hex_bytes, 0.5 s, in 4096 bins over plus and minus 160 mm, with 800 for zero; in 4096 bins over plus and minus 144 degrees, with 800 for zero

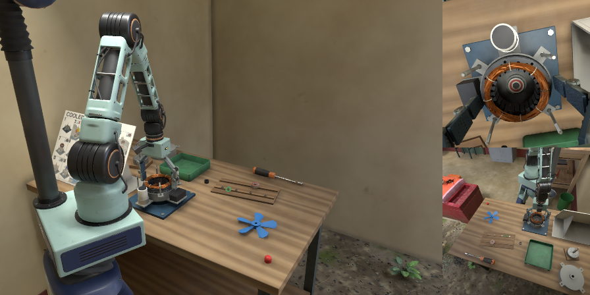R -240 665 1220, 1 100 1, -89 1 45, 130. Base. Camera 742, 0 39 92, 100 0 0

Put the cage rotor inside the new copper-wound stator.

7EB80139A8008008000DF800800800
